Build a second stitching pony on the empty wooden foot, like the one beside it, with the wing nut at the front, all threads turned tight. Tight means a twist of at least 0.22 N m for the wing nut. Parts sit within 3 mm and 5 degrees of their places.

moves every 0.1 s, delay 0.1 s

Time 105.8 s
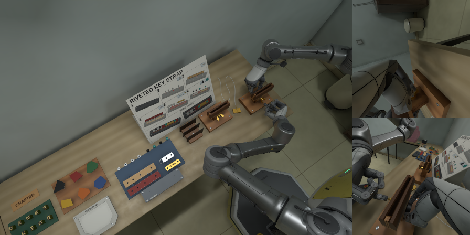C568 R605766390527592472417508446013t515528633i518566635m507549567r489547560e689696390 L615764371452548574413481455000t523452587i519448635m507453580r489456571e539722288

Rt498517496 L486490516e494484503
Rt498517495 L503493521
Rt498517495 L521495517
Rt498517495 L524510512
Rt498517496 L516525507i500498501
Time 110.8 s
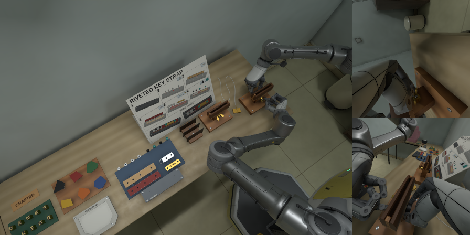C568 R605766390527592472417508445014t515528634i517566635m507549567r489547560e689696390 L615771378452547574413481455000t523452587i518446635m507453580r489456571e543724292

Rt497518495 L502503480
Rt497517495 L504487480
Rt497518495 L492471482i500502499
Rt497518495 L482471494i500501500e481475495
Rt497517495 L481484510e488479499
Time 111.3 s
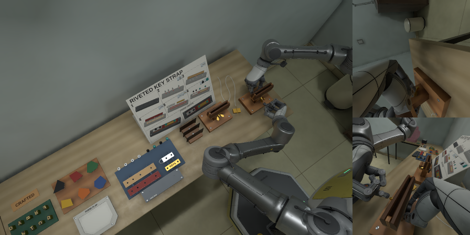C568 R605766390527592472417508446013t515528634i517566635m507549567r489547560e689696390 L613763371452547574413482455000t523452587i519449634m507453580r489456571e538720288

Rt497517495 L494493519i500499500
Rt497517495 L514493519
Rt497518495 L524502515
Rt497518496 L522519511i499497501
Rt497518496 L507528502i499496502
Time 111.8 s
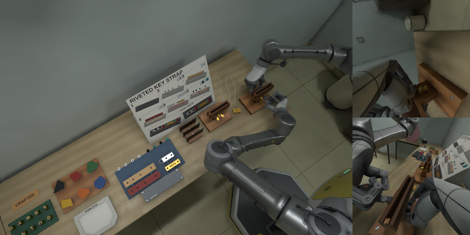C568 R605766390527592472417508445014t515527634i517566635m507549567r489547560e689696390 L618765381451547574413481454000t523452587i519452633m507453580r489456571e544721294

Rt497518495 L489525491e495514486
Rt497518495 L488515483
Rt497518495 L502504479
Rt497518495 L504488480i501503499
Rt497518495 L492471483i500503499
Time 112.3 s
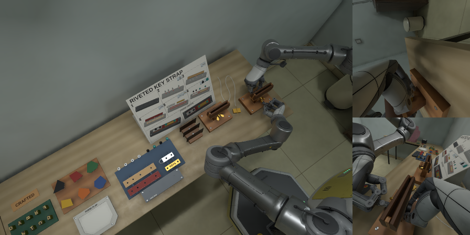C568 R605766390527592472417508446014t515527634i517566635m507549567r489547560e689696390 L617770373452547574413482455000t523452587i518448635m507453580r489456571e542725289

Rt497518495 L481471495i500501500
Rt497518495 L480484510e488479499
Rt497518495 L494492519
Rt497518495 L514492519
Rt496518495 L524502515
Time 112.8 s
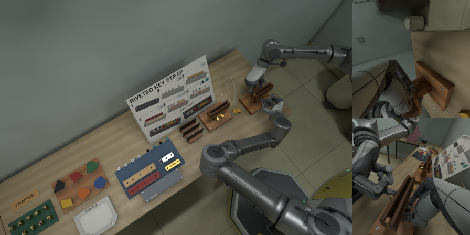C568 R605766390527592472417508445014t515527634i517566635m507549567r489547560e689696390 L613761378452547574413482455000t523452587i519450634m507453580r489456571e539717292

Rt497517495 L522519511
Rt497518495 L508528502
Rt497518495 L490525491e495515486
Rt496518495 L488515483i499496501e490508485
Rt496518495 L501505479
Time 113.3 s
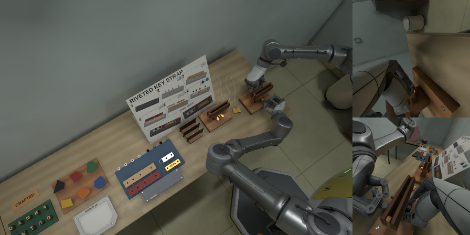C568 R605766390527592472416508446014t515527634i517566635m507549567r489547560e689696390 L615772377452547574413482455000t523452587i518447635m507453580r489456571e543725291

Rt496518495 L504488480
Rt496518495 L492470482i500497501
Rt496518495 L481470494i500498501
Rt496518495 L480485510
Rt496518495 L494493520i499500500e502488509
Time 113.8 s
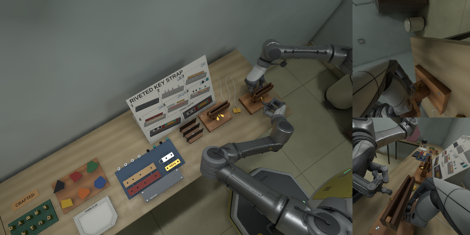C568 R605766390527592472417508445014t515527634i517566635m507549567r489547560e689696390 L611762373452547574413482455000t523452587i519448635m507453580r489456571e537719288

Rt496518495 L514492519i500501500e514492520
Rt496518495 L524501514e521503520
Rt496518495 L522519511e521517512
Rt496518495 L508528502e511521499
Rt496518495 L490526491i499494502
